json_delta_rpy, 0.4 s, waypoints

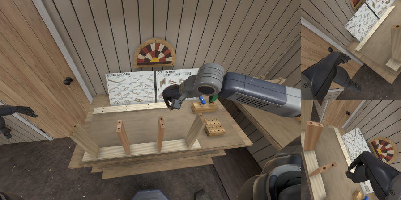R 447 -121 1210, 7 -11 -99, 78 63 -1, 0, tips 15 37 124, 16 55 126, 7 44 68, -10 41 60, -22 41 54. L 420 548 1168, 0 0 -100, -95 30 0, 94, tips 15 8 124, 21 -102 126, 4 -101 125, -12 -102 121, -28 -100 105. Base. Head -4 45. Camera 115 -4 1591, 70 -5 -71, -7 -100 0

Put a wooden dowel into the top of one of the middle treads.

{"right": {"position": {"x": -28.9, "y": 41.0, "z": -13.1}, "rotation": {"roll": 6.1, "pitch": 4.1, "yaw": 3.8}, "thumb": {"thumb_x": 0.8, "thumb_y": 5.8, "thumb_z": -1.7}, "index": {"index_x": 0.8, "index_y": -5.5, "index_z": -1.3}, "middle": {"middle_x": 0.0, "middle_y": 0.0, "middle_z": 0.1}, "ring": {"ring_x": -0.2, "ring_y": 0.6, "ring_z": -0.6}, "little": {"little_x": 0.3, "little_y": 0.0, "little_z": 0.0}}, "left": {"position": {"x": -0.3, "y": 0.1, "z": 0.0}, "thumb": {"thumb_x": 0.0, "thumb_y": 0.4, "thumb_z": 0.1}, "index": {"index_x": 0.1, "index_y": 0.1, "index_z": 0.0}, "middle": {"middle_x": 0.1, "middle_y": 0.4, "middle_z": 0.2}, "ring": {"ring_x": 0.1, "ring_y": -0.1, "ring_z": -0.2}, "little": {"little_x": -0.4, "little_y": -1.1, "little_z": -0.1}}}
